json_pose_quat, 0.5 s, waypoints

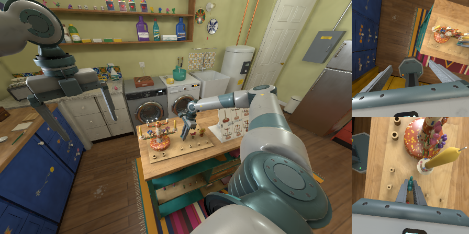R 528 -520 54, 10 22 -97, 91 -42 0, 17. L 519 -63 430, 0 0 -100, 0 -100 0, 128. Camera 120 -63 677, 59 -55 -59, -68 -73 0
{"right": {"position": [0.528, -0.520, 0.054], "rotation": [0.065, -0.837, -0.533, -0.104], "gripper": 0.017}, "left": {"position": [0.519, -0.063, 0.430], "rotation": [0.001, -1.000, 0.000, 0.001], "gripper": 0.128}}

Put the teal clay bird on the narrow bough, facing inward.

{"right": {"position": [0.523, -0.512, 0.085], "rotation": [0.065, -0.837, -0.533, -0.103], "gripper": 0.012}}
